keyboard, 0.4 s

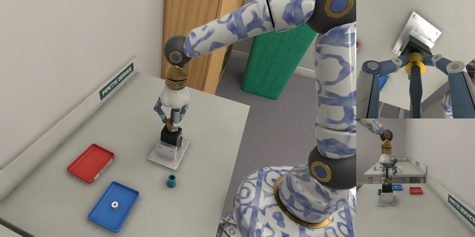R 26 519 528, 1 100 0, 95 -1 -33, 31, tips 0 -24 146, 21 12 147, -20 11 146. Base. Camera 1433, 6 69 72, 100 -9 0

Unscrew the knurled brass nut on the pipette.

> r2 w1 q7 z5 thumb 0 -3 0 index 3 2 0 middle -2 2 0
